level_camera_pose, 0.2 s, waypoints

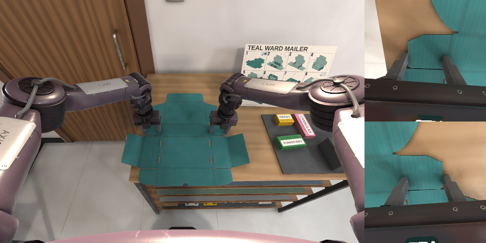R 170 670 450, -6 100 0, 100 6 -1, 62. L -144 671 452, 6 100 0, 100 -6 0, 61. Base. Head 0 53. Camera 686, 0 80 60, 100 0 0
R543668363494600500600506499062 L464668363506600500600494500061 B500500500 E500500

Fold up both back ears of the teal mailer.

R541664363493600500600507501060 L466664363506600500600494501060 B500501500 E499499
